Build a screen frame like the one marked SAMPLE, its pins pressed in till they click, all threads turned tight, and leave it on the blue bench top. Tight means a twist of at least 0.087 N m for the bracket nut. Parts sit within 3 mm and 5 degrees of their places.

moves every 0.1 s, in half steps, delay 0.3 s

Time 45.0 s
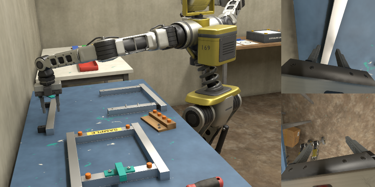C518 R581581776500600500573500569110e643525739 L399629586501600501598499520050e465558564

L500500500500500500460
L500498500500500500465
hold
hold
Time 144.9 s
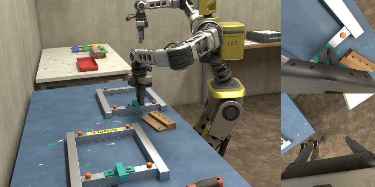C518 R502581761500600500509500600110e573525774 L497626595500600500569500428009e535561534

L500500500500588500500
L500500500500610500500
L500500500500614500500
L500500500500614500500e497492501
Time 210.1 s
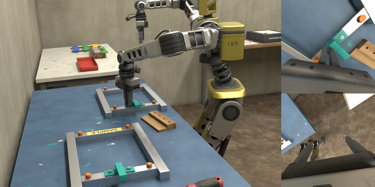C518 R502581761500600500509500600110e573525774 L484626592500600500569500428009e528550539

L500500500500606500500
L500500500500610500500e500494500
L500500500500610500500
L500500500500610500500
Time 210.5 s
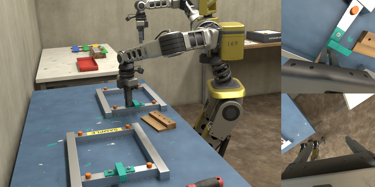C518 R502581761500600500509500600110e573525774 L484626592500600500534500406009e528551539

L500500500500612500500
L500500500500612500500e500496500
L500500500500610500500
L500500500500610500500
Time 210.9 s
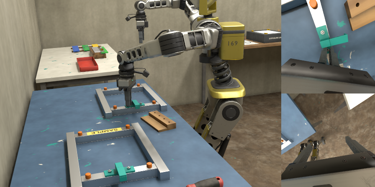C518 R502581761500600500509500600110e573525774 L484626592500600500464500407009e528550539

L500500500500612500500
L500500500500612500500e500498500
L500500500500610500500
L500500500500610500500
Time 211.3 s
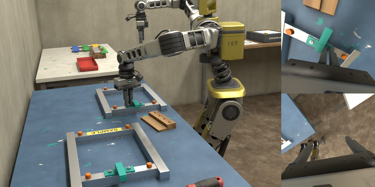C518 R502581761500600500509500600110e573525774 L484626592500600500404500472009e528551539

L500500500500612500500
L500500500500612500500e500496500
L500500500500612500500
L500500500500604500500
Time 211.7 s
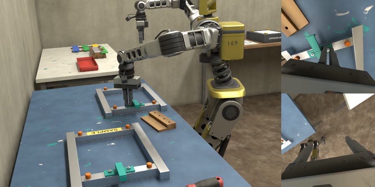C518 R502581761500600500509500600110e573525774 L484626592500600500409500541009e528550539

L500500500500568500500
hold
hold
hold
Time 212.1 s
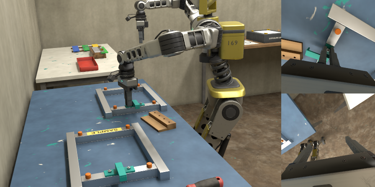C518 R502581761500600500509500600110e573524774 L484626592500600500472500596010e528550539

L500500500500500500510
L500500500500500500505
hold
hold
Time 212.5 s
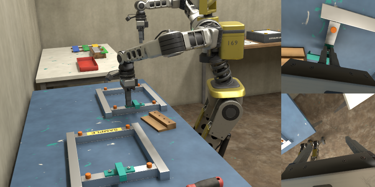C518 R502581761500600500509500600110e573524774 L484626592500600500477500597011e528550539

hold
hold
L500488500500500500540
L500470500500500500540
L500442500500500500537
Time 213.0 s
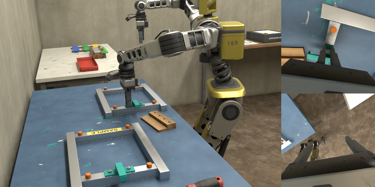C518 R502581761500600500509500600110e573524774 L484626592500600500477500597015e528550539

L500418500e513468494
L500400500e511460497
L502392501
L502396501
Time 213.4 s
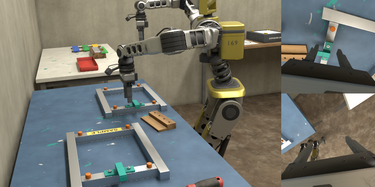C518 R502581761500600500509500600110e573525774 L484615592500600500476500597060e530546538

L500410500
L498434499
L500460500
L500482500
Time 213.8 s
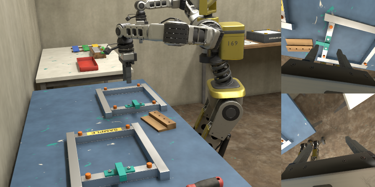C518 R502581761500600500509500600110e573525774 L484595592500600500477500597060e532541538

hold
hold
hold
hold
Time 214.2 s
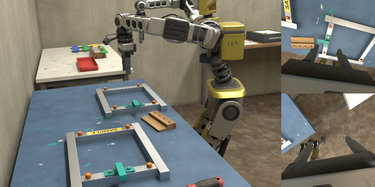C518 R502581761500600500509500600110e573525774 L484588592500600500476500597060e532538538

hold
hold
hold
hold
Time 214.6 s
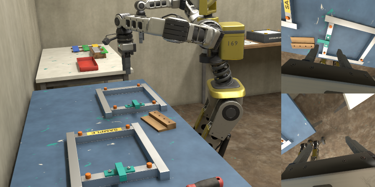C518 R502581761500600500509500600110e573525774 L484588592500600500476500597060e532538538

hold
hold
hold
hold
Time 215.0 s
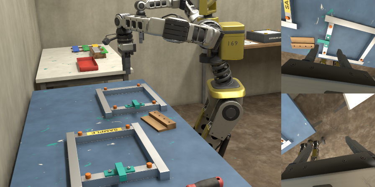C518 R502581761500600500509500600110e573525774 L484588592500600500476500597060e532538538

done
